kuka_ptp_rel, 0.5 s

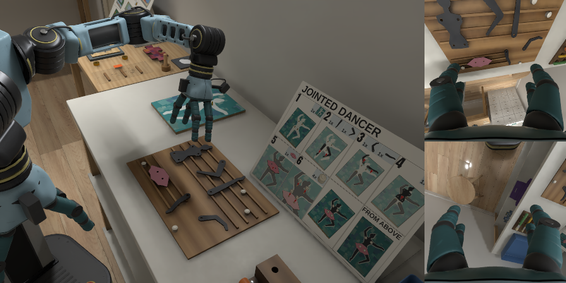R joints 121 10 -111 52 -57 98 128, 562 -91 300, 0 0 -100, 0 100 0, 112, tips 19 -66 131, 19 66 131, -19 66 131, -19 -66 131. L joints 67 86 -57 101 -70 90 -9, 429 380 173, 5 -38 -92, 90 -38 21, 112, tips 19 66 131, 19 -66 131, -19 -66 131, -19 66 131. Torso joints 643. Base. Camera 918 -184 711, -47 63 -62, 80 61 2

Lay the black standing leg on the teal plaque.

R: PTP_REL {A1 0.48, A2 -0.31, A3 -0.60, A4 -0.23, A5 0.68, A6 0.01, A7 -0.14}
L: PTP_REL {A1 30.59, A2 -12.39, A3 -33.92, A4 -2.35, A5 -6.28, A6 0.15, A7 12.28}
SET_torso({t1 -1.7})
